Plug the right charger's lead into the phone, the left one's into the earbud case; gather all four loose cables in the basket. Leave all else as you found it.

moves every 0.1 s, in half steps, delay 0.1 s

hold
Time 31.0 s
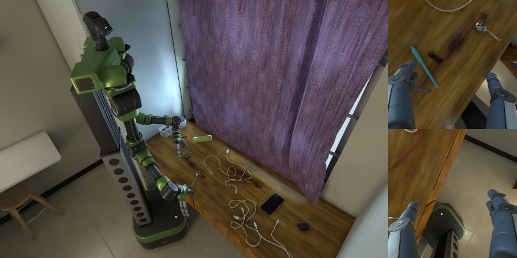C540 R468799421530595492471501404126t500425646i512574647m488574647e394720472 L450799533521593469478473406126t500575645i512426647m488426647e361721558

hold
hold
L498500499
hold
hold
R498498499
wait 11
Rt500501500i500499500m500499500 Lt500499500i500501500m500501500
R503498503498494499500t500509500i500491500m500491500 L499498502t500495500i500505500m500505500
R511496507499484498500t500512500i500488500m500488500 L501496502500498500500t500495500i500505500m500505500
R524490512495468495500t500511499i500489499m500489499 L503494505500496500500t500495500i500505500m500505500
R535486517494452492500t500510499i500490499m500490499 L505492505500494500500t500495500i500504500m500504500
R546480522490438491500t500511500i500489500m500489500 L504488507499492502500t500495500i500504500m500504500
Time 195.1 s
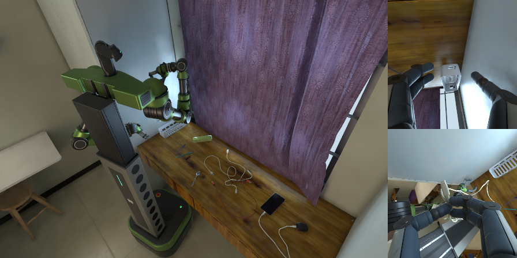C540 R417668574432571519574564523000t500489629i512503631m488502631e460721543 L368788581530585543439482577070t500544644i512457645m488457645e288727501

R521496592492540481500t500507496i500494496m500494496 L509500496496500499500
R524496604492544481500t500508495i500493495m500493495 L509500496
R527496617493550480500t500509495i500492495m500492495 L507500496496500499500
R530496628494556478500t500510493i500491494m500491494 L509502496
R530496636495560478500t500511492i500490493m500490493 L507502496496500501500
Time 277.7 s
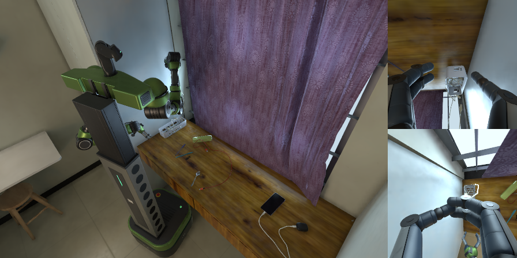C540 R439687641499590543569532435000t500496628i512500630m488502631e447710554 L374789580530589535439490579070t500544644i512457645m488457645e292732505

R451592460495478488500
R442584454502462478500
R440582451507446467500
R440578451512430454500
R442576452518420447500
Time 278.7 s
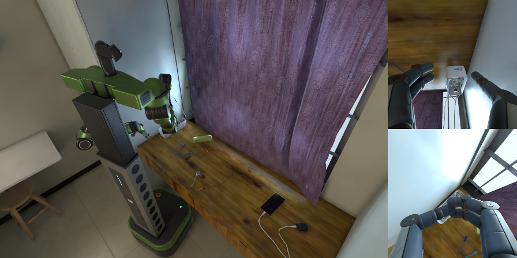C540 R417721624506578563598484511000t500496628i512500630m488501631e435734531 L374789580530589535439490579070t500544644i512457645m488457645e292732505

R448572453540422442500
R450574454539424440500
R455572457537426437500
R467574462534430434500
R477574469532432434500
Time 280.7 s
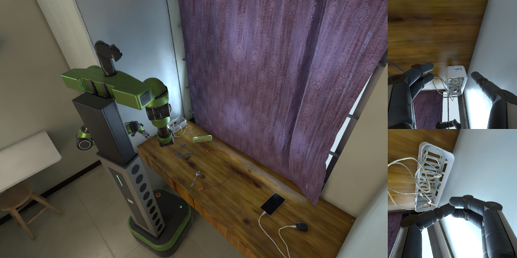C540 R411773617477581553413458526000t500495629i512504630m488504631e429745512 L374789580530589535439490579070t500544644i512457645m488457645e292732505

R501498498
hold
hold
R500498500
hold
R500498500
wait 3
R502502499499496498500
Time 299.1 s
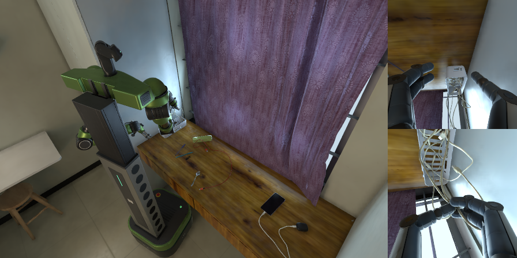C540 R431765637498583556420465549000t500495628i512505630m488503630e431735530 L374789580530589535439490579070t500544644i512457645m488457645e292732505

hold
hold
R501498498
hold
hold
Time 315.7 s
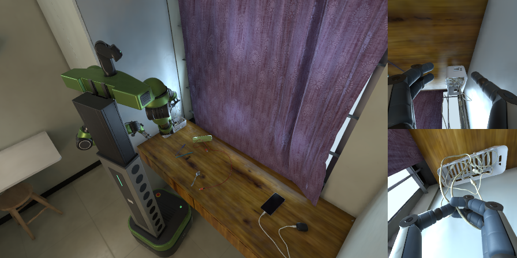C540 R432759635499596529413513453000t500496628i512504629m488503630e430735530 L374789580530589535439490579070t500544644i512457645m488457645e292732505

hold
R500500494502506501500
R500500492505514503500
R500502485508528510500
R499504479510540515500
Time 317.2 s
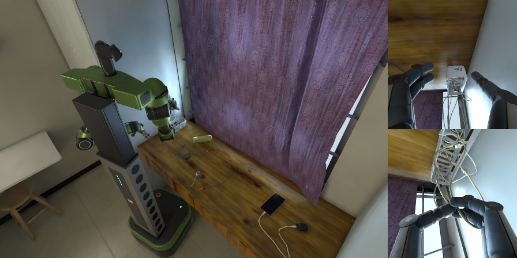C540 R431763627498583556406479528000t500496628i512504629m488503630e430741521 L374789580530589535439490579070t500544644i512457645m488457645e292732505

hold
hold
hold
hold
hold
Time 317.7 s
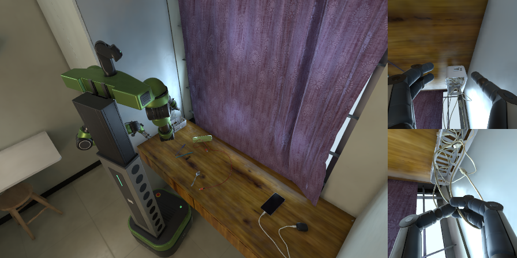C540 R431763627498583556407477530000t500496628i512504629m488503630e430741520 L374789580530589535439490579070t500544644i512457645m488457645e292732505

hold
R499506498502500501500
R497518497
R495536495
R495550495
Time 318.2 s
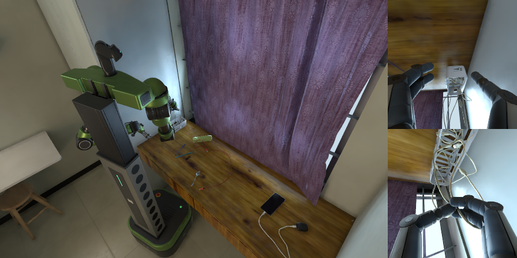C540 R431764627498582557407477530000t500496628i512504629m488503630e430741520 L374789580530589535439490579070t500544644i512457645m488457645e292732505

R493560496
R490562499
R486562505
R483560508
R481558516
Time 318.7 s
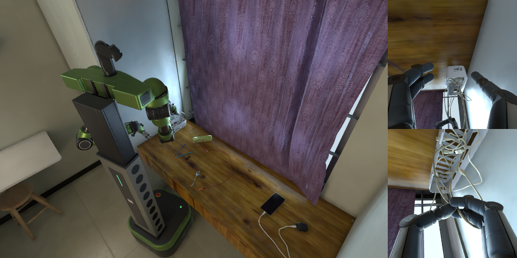C540 R429777627498582557407477530000t500496628i512504629m488503630e430742518 L374789580530589535439490579070t500544644i512457645m488457645e292732505

R482554522500500500500
R488554524496500501500
R494556523491500502500
R500558523489500503500
R505558522487500503500
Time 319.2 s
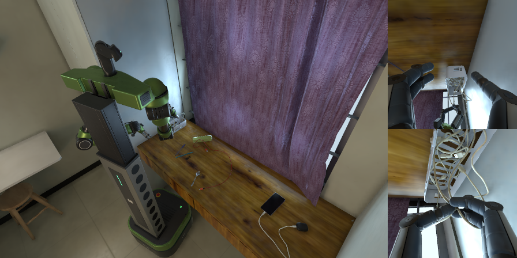C540 R426789632498584554407478530000t500496628i512504629m488503630e429740522 L374789580530589535439490579070t500544644i512457645m488457645e292732505

R507558520489498501500
R508560517492496500500
R509562513495496497500
R508558510499494496500
R506548508
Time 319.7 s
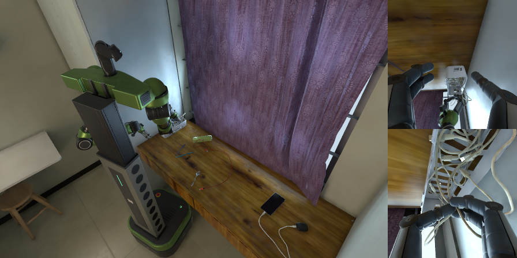C540 R427802636497588548407480530000t500496628i512504629m488503630e428734530 L374789580530589535439490579070t500544644i512457645m488457645e292732505

R505536503501496498500
R504520501
hold
hold
hold
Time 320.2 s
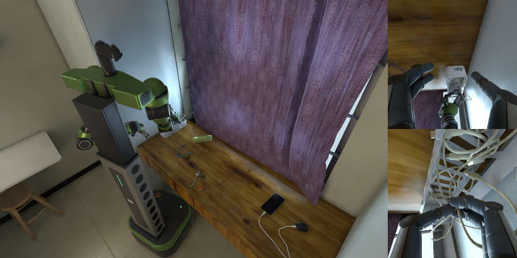C540 R428808637497588548406481528000t500496628i512504629m488503630e428732534 L374789580530589535439490579070t500544644i512457645m488457645e292732505

R501498498
hold
hold
hold
hold
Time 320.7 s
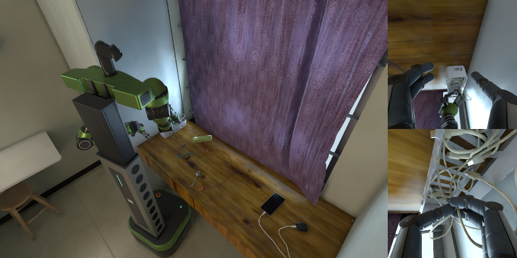C540 R428808638497588548406481528000t500496628i512504629m488503630e428732534 L374789580530589535439490579070t500544644i512457645m488457645e292732505

hold
hold
hold
hold
hold
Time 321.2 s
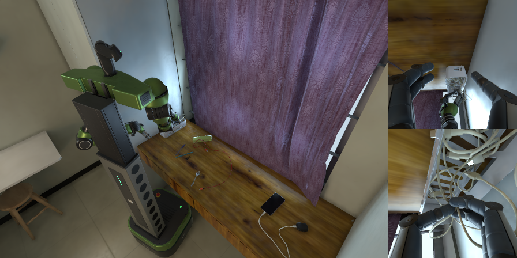C540 R428808638497588548406481528000t500496628i512504629m488503630e428732534 L374789580530589535439490579070t500544644i512457645m488457645e292732505

hold
hold
R499498496t500508493i500494496m500494495
R497496495t500495499i500506500m500506499
R495496495t500485501i500519501m500519501
R495494495t500480502i500523502m500524501
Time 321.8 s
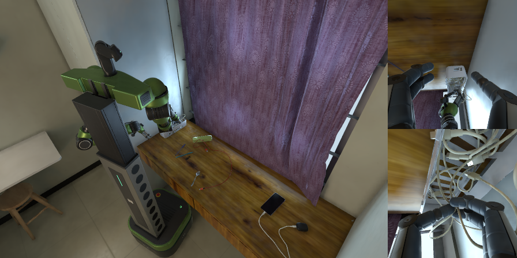C540 R428808637497588548406481528000t500494627i512506629m488506629e428732534 L374789580530589535439490579070t500544644i512457645m488457645e292732505

Rt500479502i500521501m500522501
R498494493t500488501i500515500m500516500
R496496493i500510500m500511500
R496496493
R495496495m500503500
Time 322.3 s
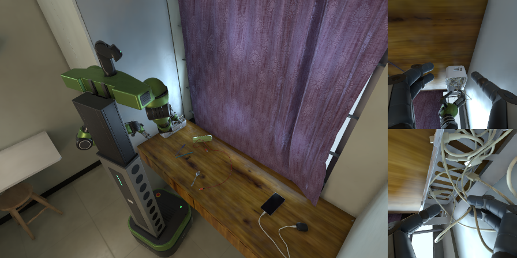C540 R427807636497588548406481528044t500471629i512533630m488533630e428733533 L374789580530589535439490579070t500544644i512457645m488457645e292732505

R495494495i500500499m500500501
Ri500498500m500498500
R498496493i500497500m500497500
Ri500497500m500496500
R499498496i500497500m500496500
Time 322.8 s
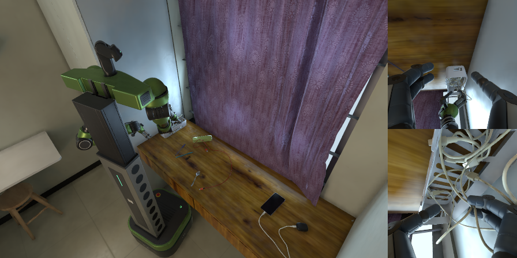C540 R426807636497588548406481528044t500471629i512532630m488533630e427733532 L374789580530589535439490579070t500544644i512457645m488457645e292732505

Ri500497500m500496500
Ri500497501m500497500
Rm500497500
Ri500498501
hold
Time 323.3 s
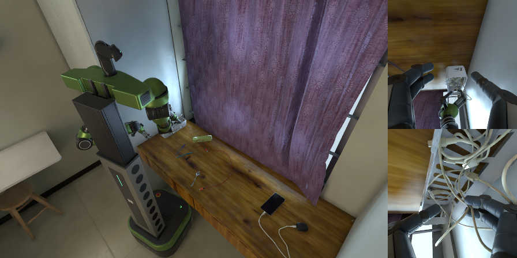C540 R426807636497588548406481528039t500471629i512528631m488528630e427734531 L374789580530589535439490579070t500544644i512457645m488457645e292732505

Ri500500499
Ri500501499
Ri500501500
Rm500501500
hold
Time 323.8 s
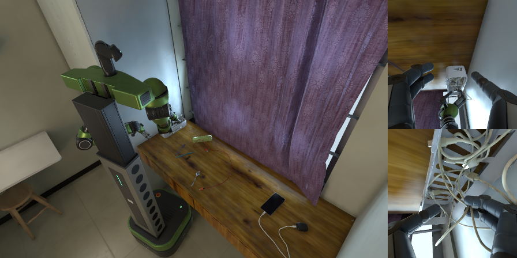C540 R426807636497588548406481528039t500471629i512528630m488527630e427734531 L374789580530589535439490579070t500544644i512457645m488457645e292732505

hold
hold
Ri500501500m500501501
hold
hold
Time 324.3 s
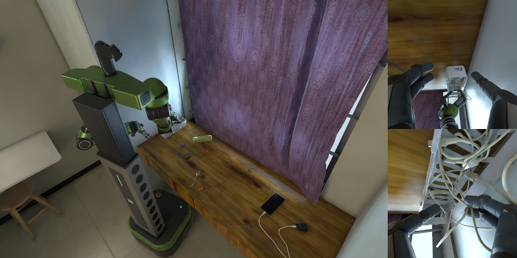C540 R426807636497588548406481528040t500471629i512528631m488528631e427734531 L374789580530589535439490579070t500544644i512457645m488457645e292732505

hold
hold
hold
Rm500500499
hold
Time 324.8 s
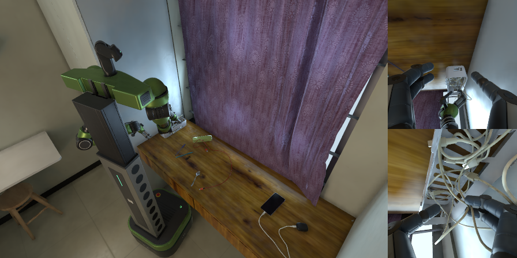C540 R426807636497588548406481528040t500471629i512529631m488528631e427734531 L374789580530589535439490579070t500544644i512457645m488457645e292732505

Ri500499500
hold
hold
hold
Rm500499500
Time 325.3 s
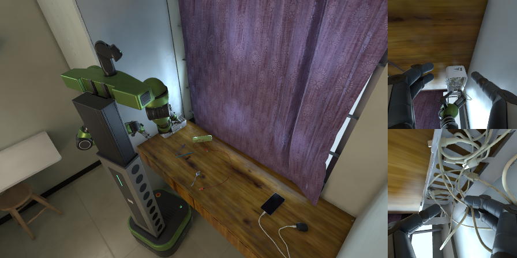C540 R426807636497588548406481528039t500471629i512528631m488528630e427734531 L374789580530589535439490579070t500544644i512457645m488457645e292732505

hold
hold
hold
hold
R501498498497492495500
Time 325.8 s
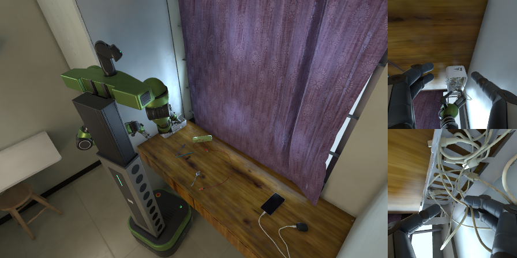C540 R426807636497588548406481528039t500471629i512528631m488527630e427734531 L374789580530589535439490579070t500544644i512457645m488457645e292732505

R501498498492484490500m500501500
R502496501486472482500
R502496501481460476500
R503496503478450474500
R504498501474444472500
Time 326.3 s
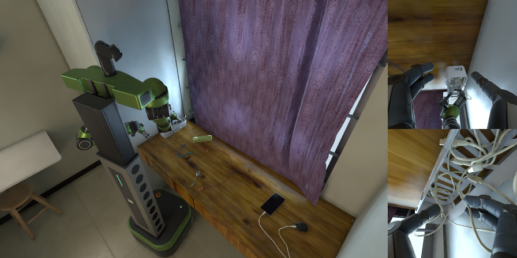C540 R426807636498591540401493513039t500471629i512528631m488528630e427732533 L374789580530589535439490579070t500544644i512457645m488457645e292732505

R503498503474442474500
R503498503471442476500
R503502503471440478500
R503504503472440480500
R503506503472440482500
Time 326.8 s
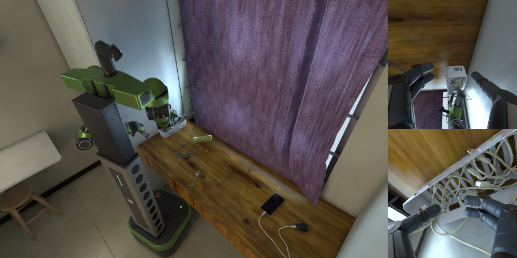C540 R427807636502598521405508471039t500471629i512528631m488528630e425728539 L374789580530589535439490579070t500544644i512457645m488457645e292732505

R503504503474444487500
R502504501478456490500
R502502501485468494500
hold
R501498498496492499500
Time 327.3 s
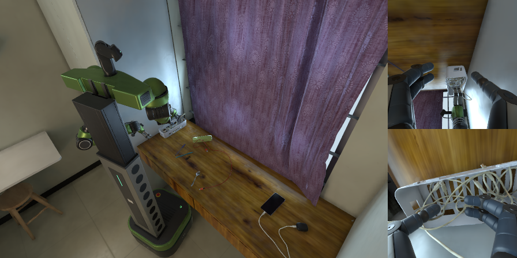C540 R427809637506600506421508440039t500471629i512528631m488528630e425723544 L374789580530589535439490579070t500544644i512457645m488457645e292732505

hold
hold
hold
R497486495
R496470491
R494446478499504502500
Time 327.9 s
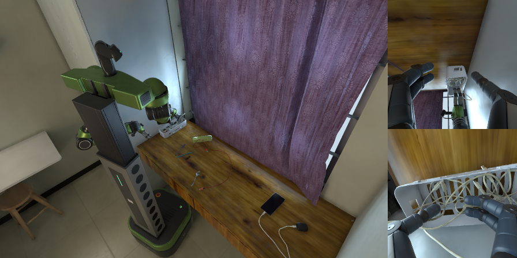C540 R427808637506600505422508438039t500471629i512528631m488528630e425722544 L374789580530589535439490579070t500544644i512457645m488457645e292732505

R491424463499510502500
R494406436497522505500
R500400415494532507500
R505406402492538508500
R509420403490540508500
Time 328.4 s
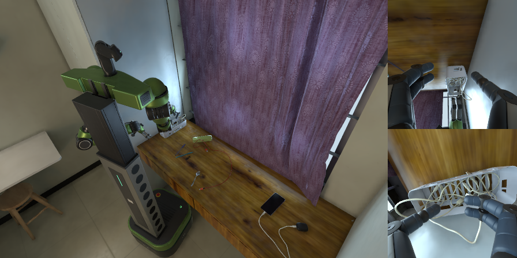C540 R426793628504600504416505446039t500471629i512528631m488528630e426733533 L374789580530589535439490579070t500544644i512457645m488457645e292732505

R508442422490534506500
R507460444493526504500
R505478466
hold
hold
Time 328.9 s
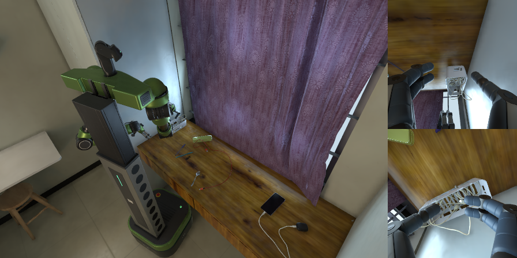C540 R427782614500600499406500465039t500471629i512528631m488528630e428738525 L374789580530589535439490579070t500544644i512457645m488457645e292732505

hold
hold
R508500492508508500500t500504500i500496500m500496500
R516502486516516500500t500505500i500495500m500495500
R532508473527532501500t500505500i500495500
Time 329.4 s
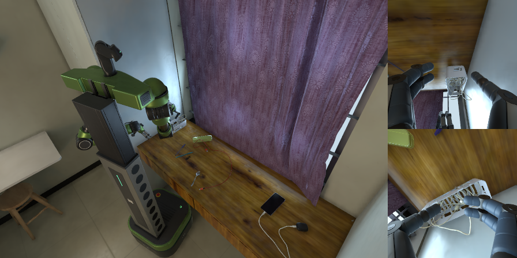C540 R428781613500600500405500468036t500473629i512526631m488526630e428738524 L374789580530589535439490579070t500544644i512457645m488457645e292732505

R548512465535546501500t500501500i500499500m500498500
R564518455540562504500t500504498i500497499m500497499
R574522447545570508500t500502500i500498500m500497500
R581524443546576512500t500504498i500497499m500497499
R584526441547576517500t500500501i500499501m500499501
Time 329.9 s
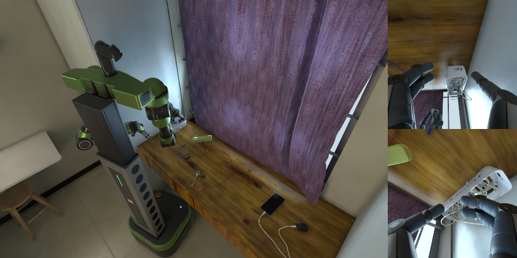C540 R439785606502597526400501506026t500478629i512521630m488522630e433746511 L374789580530589535439490579070t500544644i512457645m488457645e292732505

R581526443548576523500
R581524445545576526500
R575522450540576529500
R570518454531576531500
R561514458522576533500
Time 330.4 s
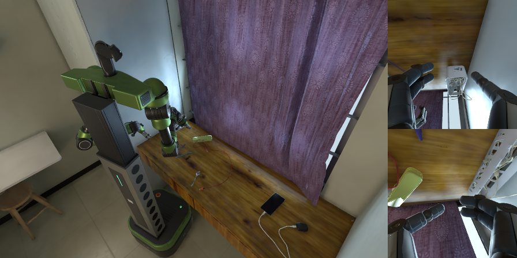C540 R455790595508585553419475553026t500478629i512521631m488521631e438751492 L374789580530589535439490579070t500544644i512457645m488457645e292732505

R555512463514576535500
R552510466509576536500
R549508470507578535500
R549508470509578536500
R549508470509578536500
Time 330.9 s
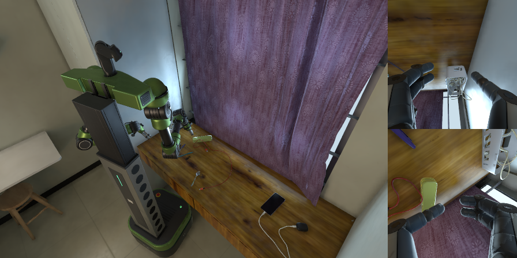C540 R467792588518582554467453582026t500478629i512521631m488521631e440751488 L374789580530589535439489579070t500544644i512457645m488457645e292732505

R550508468510578534500
R550508468512578532500
R548508467513578530500
R548508467515578531500
R547508469515578529500
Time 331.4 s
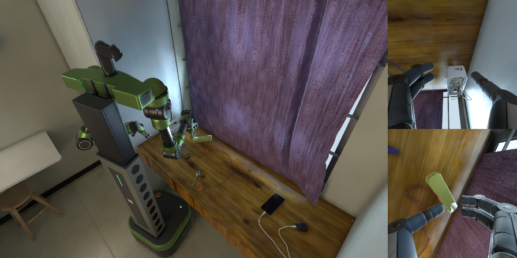C540 R477794582527583548526445579026t500478629i512521631m488521631e441751488 L374789580530589535439489579070t500544644i512457645m488457645e292732505

R549508470517580529500
R549508470518580527500
R549508470520580526500
R547508469521580524500
R547508469523580523500
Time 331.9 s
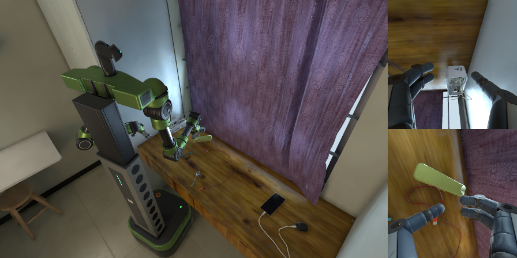C540 R487796576536584541573447543026t500478629i512521631m488521631e442752485 L374789580530589535439489579070t500544644i512457645m488457645e292732505

R547508469523580521500
R548510467523580521500
R548510467526578519500
R549510470526578519500
R547514469527578522500
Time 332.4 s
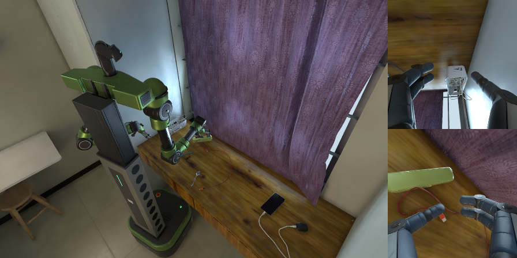C540 R497798569544584532590458487026t500478629i512521631m488521631e440752479 L374789580530589535439489579070t500544644i512457645m488457645e292732505

R549516472526578526500
R547520471527578532500
R547524471525578538500
R547526471523578539500
R549526472521578539500
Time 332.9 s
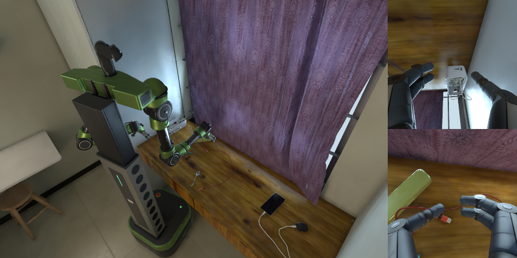C540 R507802563541589522573483434026t500478629i512521631m488521631e438752477 L374789580530589535439489579070t500544644i512457645m488457645e292732505

R549528472519580538500
R547528471517580538500
R547528471513582537500
R546526473509584536500
R548526473505584535500
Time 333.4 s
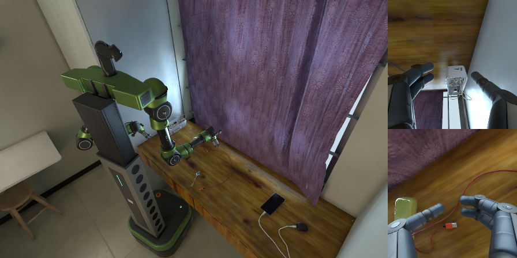C540 R517808557525596514525507403026t500478629i512521631m488521631e440752478 L374789580530589535439489579070t500544644i512457645m488457645e292732505

R548526473501584533500
R543526476498578532500
R539522479495570528500
R529516483492554523500
R520510489491538518500
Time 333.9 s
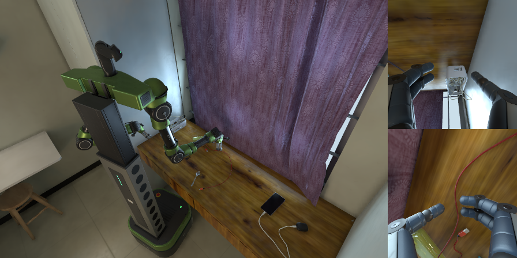C540 R526814552507600504468506405026t500478629i512521631m488521631e446752482 L374789580530589535439489579070t500544644i512457645m488457645e292732505

R512504493493522513500
hold
hold
hold
hold
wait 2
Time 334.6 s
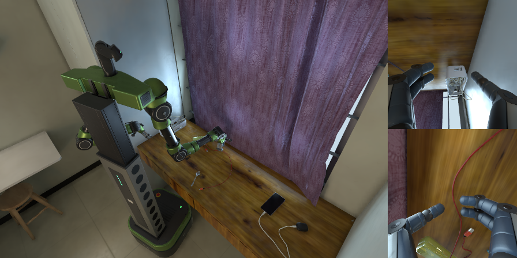C540 R528815551500600500456500410026t500478629i512521631m488521631e450751485 L374789580530589535439489579070t500544644i512457645m488457645e292732505

R498500501
hold
hold
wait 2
R498506499498500501500t500501499i500498499m500499499
R498516499t500506497i500495498m500495498
